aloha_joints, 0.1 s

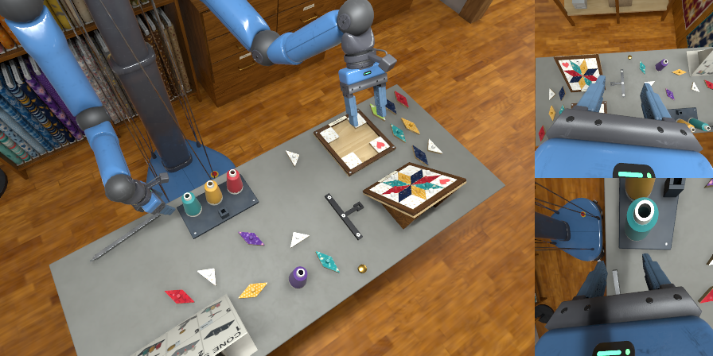R joints 2 12 94 20 -109 83, 493 -162 1001, -6 32 -95, 98 18 0, 63. L joints 17 57 81 14 -104 155, 749 367 1374, 59 -6 -81, -24 -97 -10, 63. Torso joints 845. Base. Camera 1042 -123 2005, -39 27 -88, 54 84 1
[0.297, 0.993, 1.421, 0.242, -1.813, 2.705, 0.67, 0.041, 0.204, 1.642, 0.341, -1.899, 1.448, 0.67, 0.845, 0.000, 0.000, 0.000]

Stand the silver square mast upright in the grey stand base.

[0.298, 0.993, 1.421, 0.242, -1.814, 2.705, 0.67, 0.037, 0.230, 1.600, 0.241, -1.942, 1.128, 0.67, 0.845, 0.000, 0.000, 0.000]
